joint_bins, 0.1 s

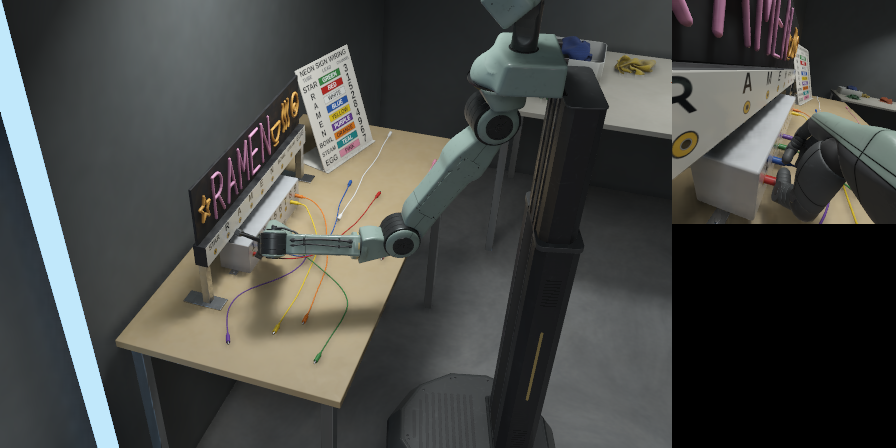R joints -12 26 71 -55 -96 120, 694 -72 920, 39 -30 -87, -30 -93 19, 1, tips 22 42 129, 24 71 131, 8 53 88, -14 49 79. Torso joints 718. Base. Camera 323 1687 2305, 7 -81 -59, -100 -9 0

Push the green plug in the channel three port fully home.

134 124 140 137 129 121 1 128 128 128 128 128 128 128 128 128 128 128 129 128 128 128 128
